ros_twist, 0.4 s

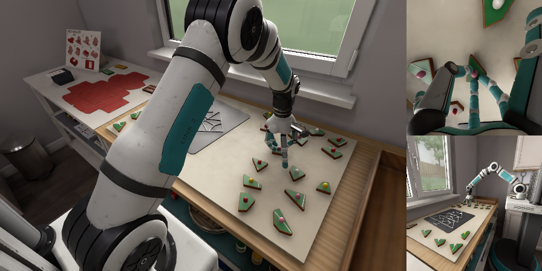R 669 -17 43, 2 -8 -100, -27 96 -8, 20, tips 0 -18 146, 112 -36 130, 11 15 146, -10 15 146, -112 -36 130. Base. Camera 44 -211 613, 56 53 -63, 64 -76 -7

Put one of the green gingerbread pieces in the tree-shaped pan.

twist: {linear: {x: 0.000, y: 0.000, z: -0.018}, angular: {x: 0.00, y: 0.00, z: 0.00}}
gripper: {position: 0.016}
thumb: {thumb_x: 0.000, thumb_y: 0.002, thumb_z: -0.001}
index: {index_x: -0.004, index_y: 0.001, index_z: 0.005}
middle: {middle_x: -0.001, middle_y: -0.003, middle_z: -0.001}
ring: {ring_x: 0.001, ring_y: -0.003, ring_z: -0.001}
little: {little_x: 0.004, little_y: 0.001, little_z: 0.005}
cmd_vel: {linear: {x: 0.000, y: 0.000}, angular: {z: 0.000}}
